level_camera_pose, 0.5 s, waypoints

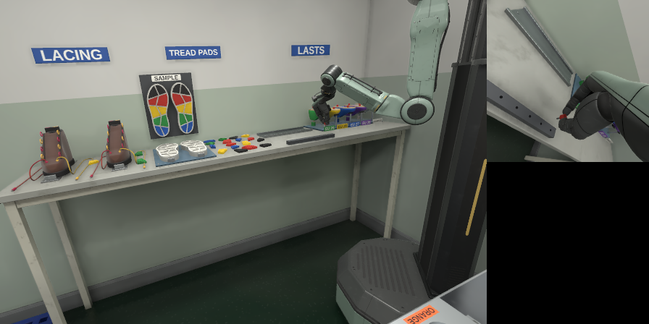R 401 205 1227, 34 93 15, -27 -5 96, 0, tips 19 41 148, 22 69 150, 8 53 83, -13 49 74. Base. Camera 1111, -2 31 95, 100 7 0
R600551557534593515473495596000t500500500i500500500m500500500r500500500 B500500500

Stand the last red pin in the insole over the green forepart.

R611533603533593518464495593000t500503499i500497499
